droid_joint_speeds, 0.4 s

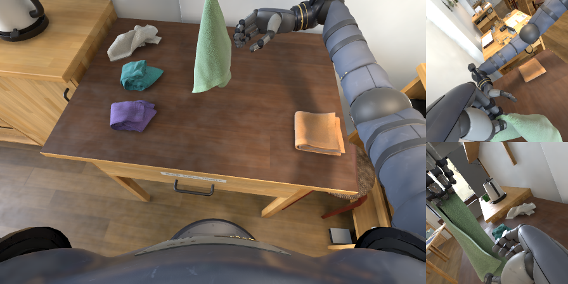R joints 61 19 -34 44 114 -92 -5, 598 -86 991, -68 65 -33, 69 72 0, 36, tips 15 21 124, 21 72 125, 4 72 125, -12 73 122, -27 75 110. L joints 114 17 -101 60 139 -73 -49, 587 0 1138, 0 0 -100, 0 100 0, 0, tips 16 -40 125, 23 -52 126, 4 -49 124, -12 -47 122, -27 -49 109. Torso joints 656. Base. Head 0 62. Camera 115 0 1348, 47 0 -88, 0 -100 0

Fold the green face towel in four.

[0.17, -0.23, -0.05, -0.51, -0.01, -0.20, -0.24, 0.62, 0.000, 0.000, 0.000, 0.000, 0.000, 0.000, 0.000, 0.000, 0.000, 0.000, 0.000, 0.000, 0.000, 0.000, 0.000, 0.00, 0.00, 0.00, 0.00, 0.00, 0.00, 0.00, 1.00, 0.000, 0.000, 0.000, 0.000, 0.000, 0.000, 0.000, 0.000, 0.000, 0.000, 0.000, 0.000, 0.000, 0.000, 0.000, 0.000, 0.000, 0.000, 0.000, 0.00, 0.00]
